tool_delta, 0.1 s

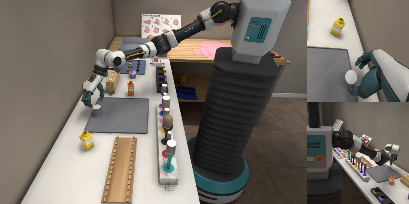R -268 530 752, 1 100 0, -60 0 -80, 53, tips 15 13 124, 23 81 126, 6 81 125, -10 41 66, -21 39 60. Base. Camera 620, 2 57 82, 100 -3 0

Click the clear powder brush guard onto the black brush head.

R499500507500500500501t500499500i500500500m500500500r500500500l500500499 B500500500
